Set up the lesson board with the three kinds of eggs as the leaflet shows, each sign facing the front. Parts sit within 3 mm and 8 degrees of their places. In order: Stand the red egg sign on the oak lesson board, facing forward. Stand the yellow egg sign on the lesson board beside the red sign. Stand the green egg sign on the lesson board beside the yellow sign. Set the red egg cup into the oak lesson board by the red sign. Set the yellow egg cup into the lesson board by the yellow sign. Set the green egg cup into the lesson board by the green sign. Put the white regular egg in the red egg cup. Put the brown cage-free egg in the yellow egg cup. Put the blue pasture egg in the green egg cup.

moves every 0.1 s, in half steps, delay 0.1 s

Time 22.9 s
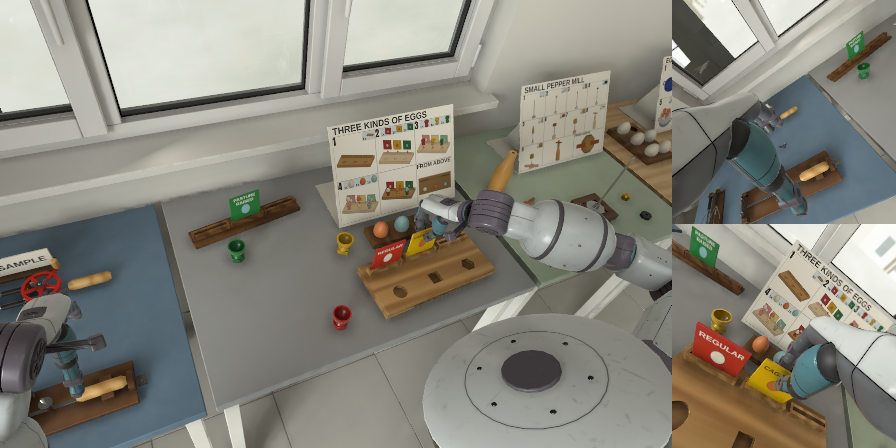C549 R583728444498600508454492588000t522549654i530568655m506568655e706684381 L405691335499600501541501409119t521514652i530370654m506370654e412710223

R502512502498500502500
R502512502
R500510500
R500506500
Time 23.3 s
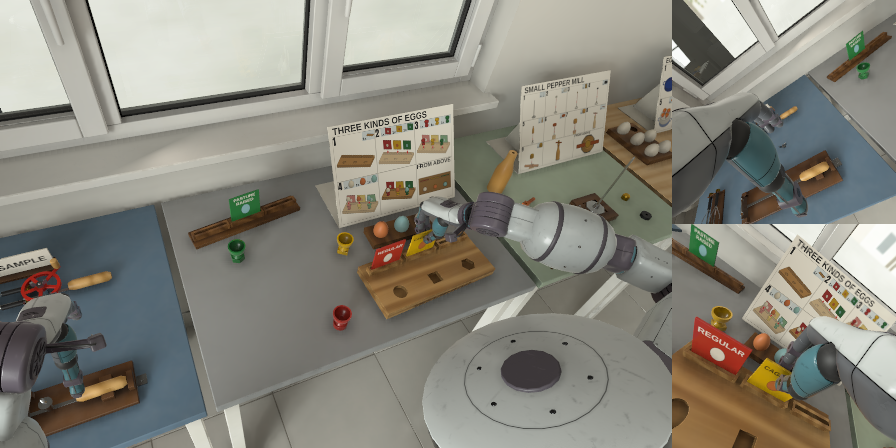C549 R583730444497600508454492588000t522549654i530568655m506568655e707684380 L405691335499600501541501409119t521514652i530370654m506370654e412710223

R500500500
hold
hold
hold
hold
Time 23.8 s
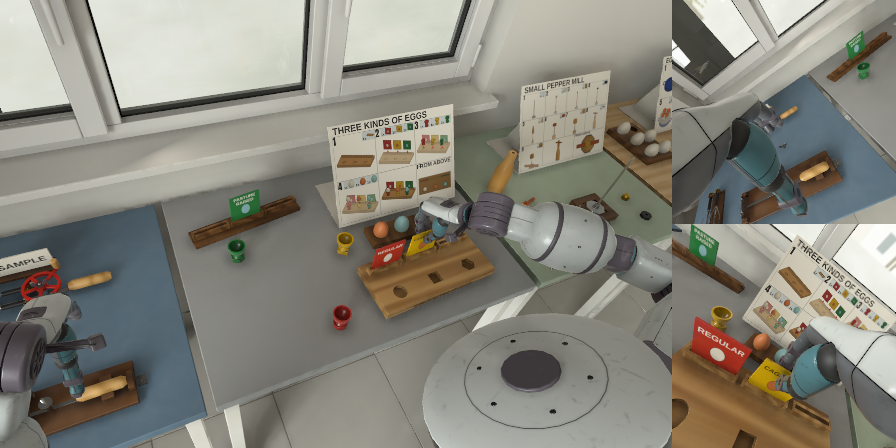C549 R583730444497600507454492588000t522549654i530568655m506568655e707684380 L405691335499600501541501409119t521514652i530370654m506370654e412710223

hold
Rt501511497i499493498m500495498
Rt500502500i500499500m500499500
Rt500499500i500501500m500501500
hold
Rt500500499i500501499m500501499
Rt500499500i500501500m500501500
Rt500496500i500504500m500505500
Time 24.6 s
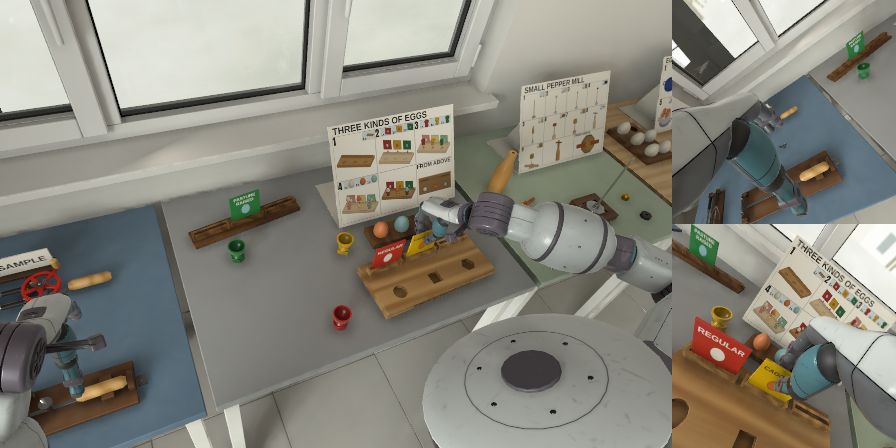C549 R583730444497600507454492588003t522547654i530570655m506570655e707684380 L405691335499600501541501409119t521514652i530370654m506370654e412710223

Rt500491499i500508500m500507500
Rt500490500i500509500m500508500
Rt500494500i500505500
hold
